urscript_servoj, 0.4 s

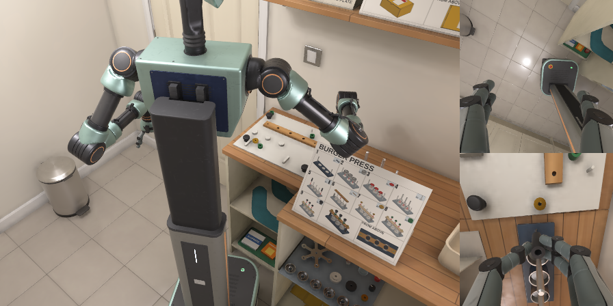R joints -9 52 95 50 -82 30, 388 -496 112, 3 -1 -100, 89 -45 3, 9, tips 0 -14 145, 12 13 146, -12 12 146. L joints -39 26 138 20 -96 109, 214 282 127, 0 0 -100, 0 -100 0, 126, tips 0 75 145, 12 -74 147, -12 -74 147. Torso joints 931. Base. Camera -951 -347 1203, 73 18 -66, 22 -98 -3
servoj([-0.1561, 0.8995, 1.6507, 0.8779, -1.4383, 0.5271]) # right
rq_move(236) # right
set_thumb([0.000, -0.014, 0.145]) # right
set_index([0.012, 0.013, 0.146]) # right
set_middle([-0.012, 0.012, 0.146]) # right
servoj([-0.6853, 0.4454, 2.4143, 0.3415, -1.6685, 1.8994]) # left
rq_move(0) # left
set_thumb([0.000, 0.075, 0.145]) # left
set_index([0.012, -0.074, 0.147]) # left
set_middle([-0.012, -0.074, 0.147]) # left
set_torso([0.931])
set_base([0.000, 0.000, 0.0000])

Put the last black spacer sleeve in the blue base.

servoj([-0.1230, 0.7838, 1.5436, 0.7724, -1.4000, 0.4450]) # right
rq_move(255) # right
set_thumb([0.000, -0.013, 0.144]) # right
set_index([0.012, 0.012, 0.146]) # right
set_middle([-0.012, 0.011, 0.146]) # right
set_base([0.000, 0.000, -0.0001])
